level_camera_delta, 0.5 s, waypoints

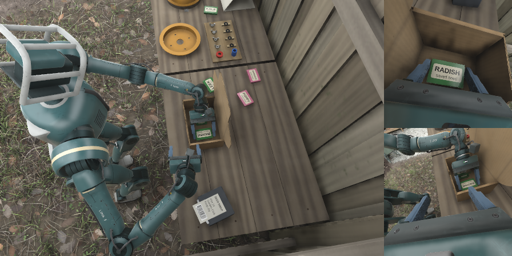R -26 1000 344, -5 57 82, 100 -1 6, 95. L 61 1152 465, 12 70 -70, -99 0 -16, 83. Base. Camera 1171, 0 92 40, 100 0 0

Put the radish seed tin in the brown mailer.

R500500500 L497474505500500501512 B500500500
